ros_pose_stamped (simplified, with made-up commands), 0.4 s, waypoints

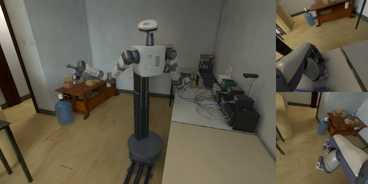R -190 -692 286, 5 -33 -94, -99 -13 0, 11, tips 17 28 106, 17 66 108, 7 43 74, -10 40 66, -21 39 59. L -192 630 -2, -31 23 -92, 59 81 0, 12, tips 17 -28 106, 17 -66 108, 6 -44 74, -10 -40 66, -21 -39 59. Base. Camera 1206 -669 719, -83 39 -39, 43 90 -1
right_pose: {position: {x: -0.1902, y: -0.6923, z: 0.2863}, orientation: {x: 0.741, y: -0.650, z: 0.127, w: 0.110}}
right_gripper: {position: 0.0113}
right_thumb: {thumb_x: 0.0173, thumb_y: 0.0281, thumb_z: 0.1061}
right_index: {index_x: 0.0173, index_y: 0.0656, index_z: 0.1081}
right_middle: {middle_x: 0.0066, middle_y: 0.0432, middle_z: 0.0739}
right_ring: {ring_x: -0.0103, ring_y: 0.0404, ring_z: 0.0661}
right_little: {little_x: -0.0212, little_y: 0.0393, little_z: 0.0592}
left_pose: {position: {x: -0.1923, y: 0.6301, z: -0.0021}, orientation: {x: -0.303, y: -0.932, z: -0.060, w: 0.188}}
left_gripper: {position: 0.0116}
left_thumb: {thumb_x: 0.0172, thumb_y: -0.0281, thumb_z: 0.1063}
left_index: {index_x: 0.0174, index_y: -0.0658, index_z: 0.1078}
left_middle: {middle_x: 0.0065, middle_y: -0.0436, middle_z: 0.0739}
left_ring: {ring_x: -0.0098, ring_y: -0.0399, ring_z: 0.0657}
left_little: {little_x: -0.0214, little_y: -0.0391, little_z: 0.0595}
base: {forward: 0.0000, left: 0.0000, turn_left: 0.000}

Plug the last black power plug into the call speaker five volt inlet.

right_pose: {position: {x: -0.1902, y: -0.6922, z: 0.2863}, orientation: {x: 0.740, y: -0.651, z: 0.127, w: 0.111}}
right_gripper: {position: 0.0116}
right_thumb: {thumb_x: 0.0174, thumb_y: 0.0277, thumb_z: 0.1062}
right_index: {index_x: 0.0176, index_y: 0.0661, index_z: 0.1083}
right_middle: {middle_x: 0.0066, middle_y: 0.0432, middle_z: 0.0740}
right_ring: {ring_x: -0.0103, ring_y: 0.0405, ring_z: 0.0656}
right_little: {little_x: -0.0209, little_y: 0.0393, little_z: 0.0591}
left_pose: {position: {x: -0.1926, y: 0.6305, z: -0.0057}, orientation: {x: -0.303, y: -0.932, z: -0.060, w: 0.188}}
left_gripper: {position: 0.0047}
left_thumb: {thumb_x: 0.0172, thumb_y: -0.0332, thumb_z: 0.1061}
left_index: {index_x: 0.0174, index_y: -0.0608, index_z: 0.1078}
left_middle: {middle_x: 0.0065, middle_y: -0.0439, middle_z: 0.0737}
left_ring: {ring_x: -0.0098, ring_y: -0.0398, ring_z: 0.0657}
left_little: {little_x: -0.0207, little_y: -0.0388, little_z: 0.0598}
